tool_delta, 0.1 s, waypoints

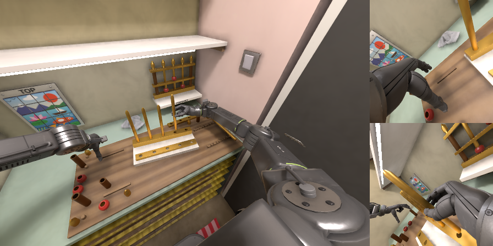R -52 396 509, -76 7 -65, -65 -3 76, 11, tips 12 27 104, 20 51 105, 5 51 105, -8 36 47, -18 35 43. L -368 446 321, 0 100 0, 46 0 -89, 81, tips 13 11 103, 20 -89 104, 5 -90 105, -8 -34 56, -18 -33 50. Base. Camera 591, 0 67 74, 100 0 0

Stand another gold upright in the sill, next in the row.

R494501501495508503489t500511496i499496499m500493498r500500500l501499501 L499500500500500500500t500500500m500500500r500500500l500500500 B500500500
